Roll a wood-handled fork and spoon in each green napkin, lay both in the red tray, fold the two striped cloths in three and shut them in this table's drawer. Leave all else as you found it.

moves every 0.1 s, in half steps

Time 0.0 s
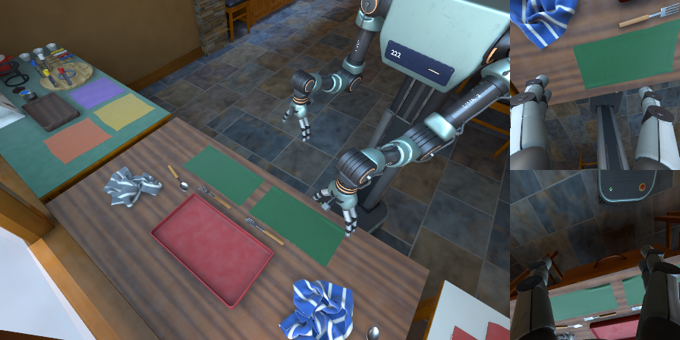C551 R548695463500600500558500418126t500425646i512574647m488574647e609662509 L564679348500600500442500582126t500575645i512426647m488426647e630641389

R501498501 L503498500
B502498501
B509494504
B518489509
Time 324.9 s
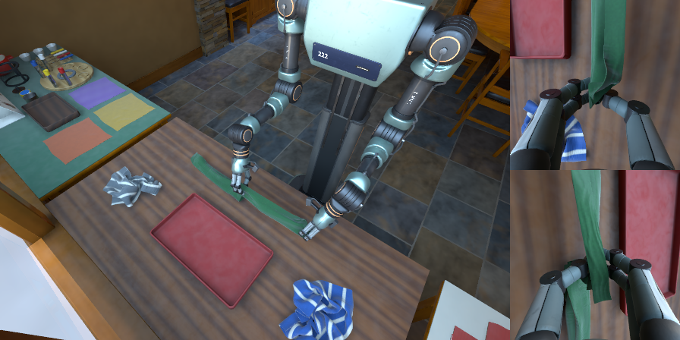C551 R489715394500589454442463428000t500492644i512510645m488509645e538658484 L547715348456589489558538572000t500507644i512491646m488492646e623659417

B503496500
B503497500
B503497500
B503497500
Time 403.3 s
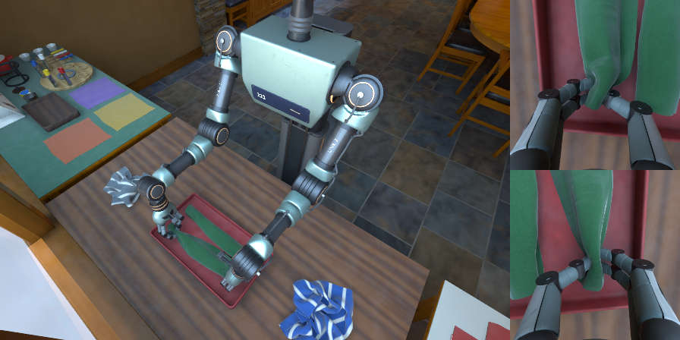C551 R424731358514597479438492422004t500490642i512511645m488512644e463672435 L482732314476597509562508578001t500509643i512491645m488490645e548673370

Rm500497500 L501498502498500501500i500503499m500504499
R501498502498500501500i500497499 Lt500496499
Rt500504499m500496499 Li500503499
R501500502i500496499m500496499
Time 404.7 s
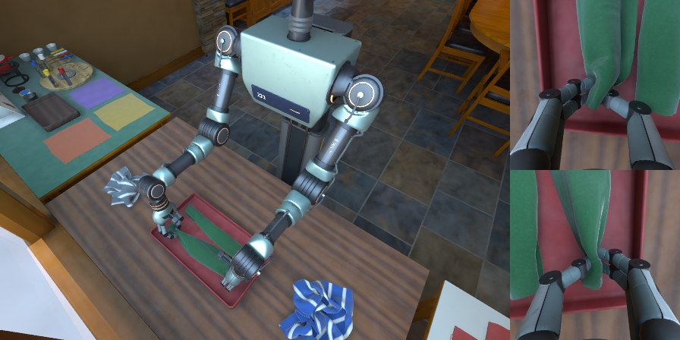C551 R424731358514597478438491422000t500492643i512508645m488510645e463672435 L482731314476597508562509578000t500508643i512492645m488491645e548673370

R501498502m500486494 L501496502
R500490500495500504500t500516492 L500490500495500504500
R498484501492500506500 L502484499493500508500
R498480501489500506500t500512495i500491496m500490496 L502480499492500509500
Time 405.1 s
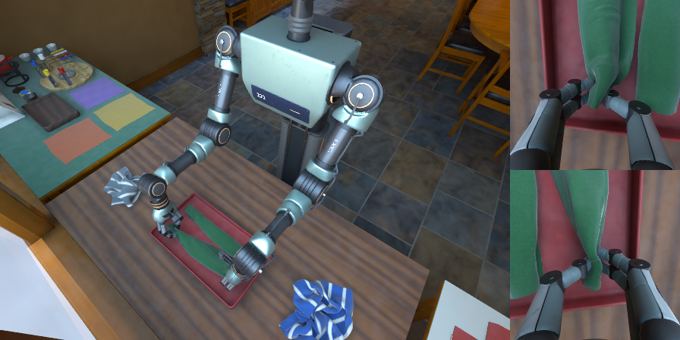C551 R424730357512596476438488422000t500493643i512508645m488509645e464673436 L482730314474596506562512577000t500507643i512492645m488491645e549674372

R498478501489500506500t500506498i500495498m500494498 L500478497492500509500i500504499
R498478501489500506500t500505498i500496499m500495498 L498478497492500509500
R496478498488500507500m500494498 L499478496490500510500
R496478498485500510500i500495498 L498478494487500513500
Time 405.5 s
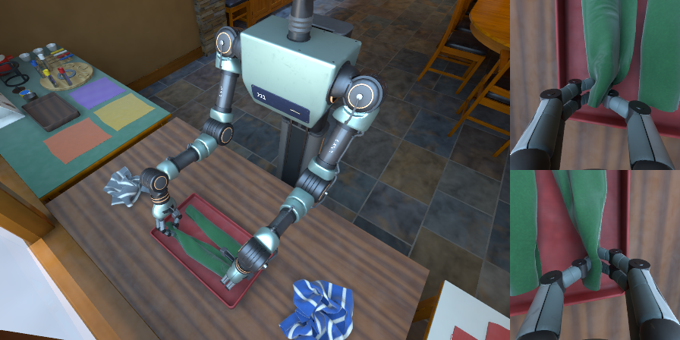C551 R423725357507594467439478424000t500493644i512509646m488509646e467675440 L482725313466594499561522576000t500507643i512492645m488491645e552676374

R496478498483498511500 L498478494487502515500
R496478498481498512500i500494498 L497476492485502517500
R493476495480500513500 L497478492484500515500
R493476495479500512500 L493476491482500516500
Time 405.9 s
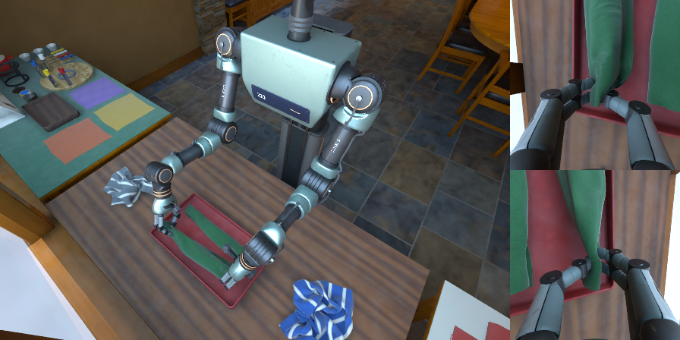C551 R422721356499589454442462428000t500492644i512509646m488509646e470678445 L481721311456589490558537573000t500507643i512492645m488491645e555679378

R496480495482498509500 L494480492487502515500
R498488497t500506498 L496488495492502509500
hold
hold
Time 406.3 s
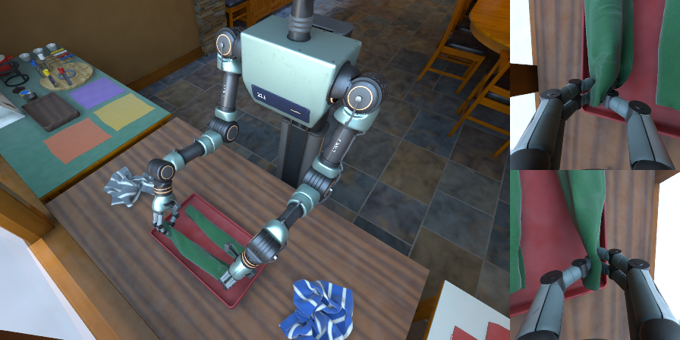C551 R421719355497586449444456430000t500492644i512509646m488509646e471679447 L479719309451586486557544570000t500507643i512492645m488491645e557680380

Rt500507497m500494498 L501498502
hold
hold
hold
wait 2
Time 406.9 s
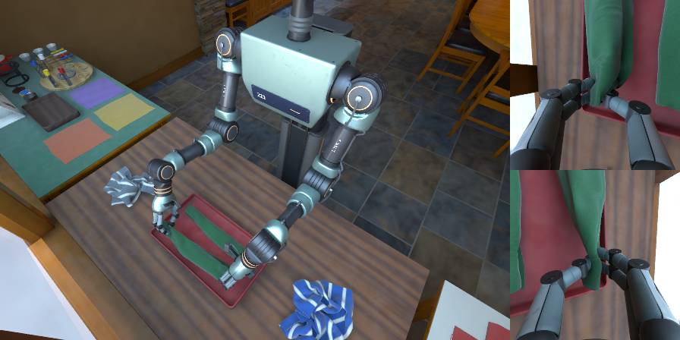C551 R421719355497586449444456430000t500492644i512509646m488509646e471679447 L479719310451586486557544570000t500507643i512492645m488491645e557680380

R500498500492500506500 L499498498492500506500
R498498497484500512500 L498498494486500511500
R499498498481500515500 L498498494481500515500
R497498500481500515500 L497498492481500515500
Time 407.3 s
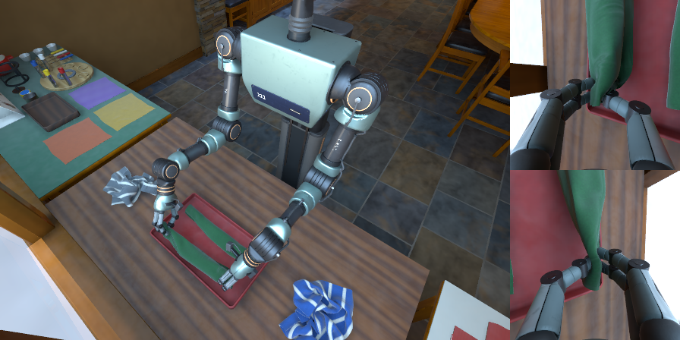C551 R420719354490580441448445435000t500492644i512509646m488509646e474681450 L479719308445580478553555565000t500507643i512492645m488491645e560681383

R499500498481500515500 L496500495481500515500
R498500497481502515500 L496500495481498515500
R499502498481502515500 L498502497482500516500
R498502501482500516500 L500500497482500516500
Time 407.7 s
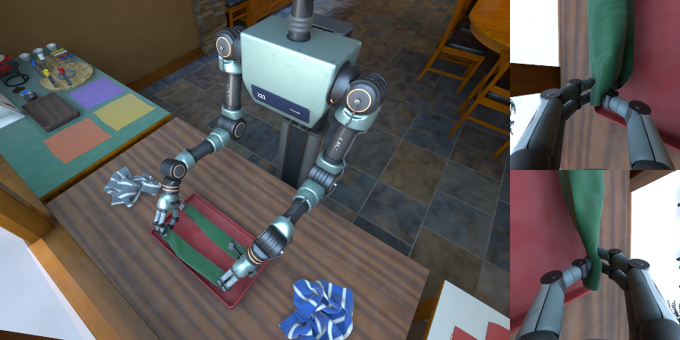C551 R420720353482570431454432443000t500492644i512509646m488509646e479683455 L477720307437570468546568557000t500507643i512492645m488491645e563683387

R498500501482500516500 L502502499481500515500
R501500502483500514500 L501502502481500515500
R501506502487500510500i500494498 L501506502486500511500
R501510502492500506500 L501510502492500506500
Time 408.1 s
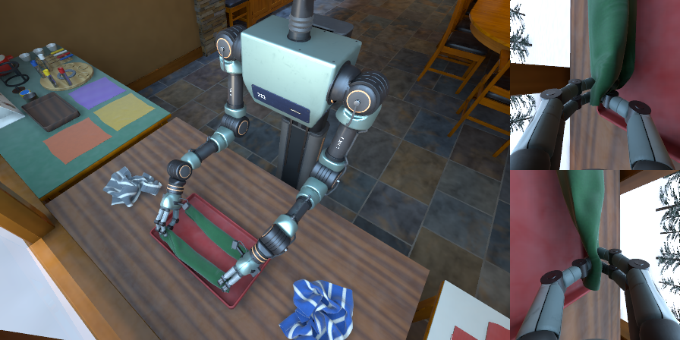C551 R419720353476561424460423450000t500492644i512509646m488509646e482684459 L477720306431561461540577550000t500507643i512492645m488491645e567684392

R501514502495500504500 L500514500495500504500
R500518503497500502500 L501516502497500502500
R500510503497500502500m500493498 L504510502
hold
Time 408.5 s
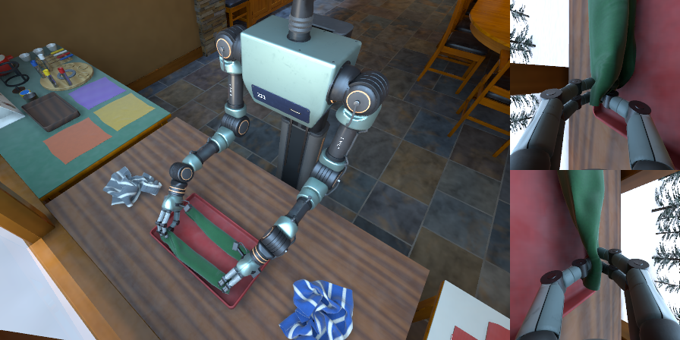C551 R419723353475559423462421452000t500492644i512509646m488509646e482684461 L477723306430559460539579548000t500507643i512492645m488491645e568684392

Ri500493497
R501498502 L501498502
Rt500508497
hold
R502502503502500499500 L502502503
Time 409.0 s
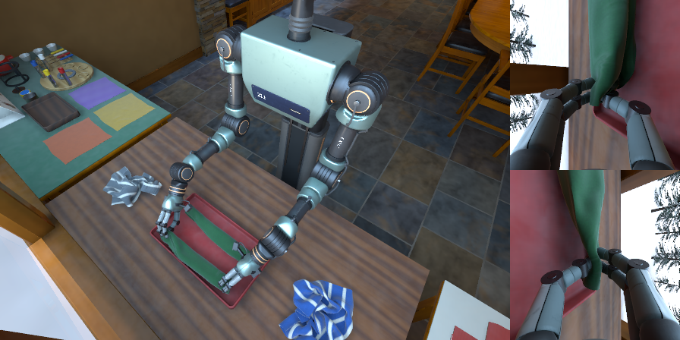C551 R419723353475559423462421452000t500492645i512509646m488509647e482684461 L477723306430559460539579548000t500507643i512492645m488491645e568684392

R505506506503500498500m500493497 L504506505502500499500
R506508508505500496500 L506508508503500498500
R507508509 L506506508505500496500
R507506509503500498500 L509506511505500496500
